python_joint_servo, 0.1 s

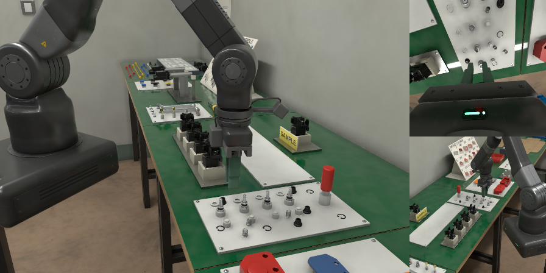R joints 69 45 96 1 38 -18, 166 -447 76, 1 1 -100, -78 -63 -1, 20. Torso joints 502. Base. Camera -393 -738 406, 79 50 -35, 54 -84 0
arm.servo_j([1.197, 0.790, 1.682, 0.011, 0.671, -0.318])
arm.gripper.move(0.020)
torso.move(0.502)
base.move(0.000, 0.000, 0.000)

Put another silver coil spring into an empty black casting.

arm.servo_j([1.285, 0.851, 1.600, 0.003, 0.690, -0.399])
